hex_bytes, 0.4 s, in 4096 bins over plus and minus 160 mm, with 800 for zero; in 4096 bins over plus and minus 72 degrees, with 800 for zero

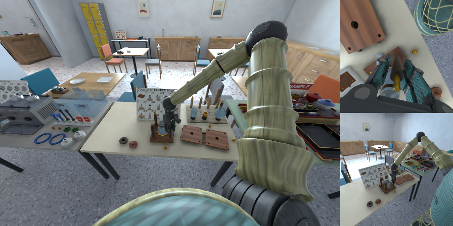R 1 635 551, 1 100 -1, -80 0 -60, 34. Base. Head -27 41. Camera 772, 0 66 76, 100 0 0

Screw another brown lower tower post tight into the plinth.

8018038007F97FEB48FFF800800800800800
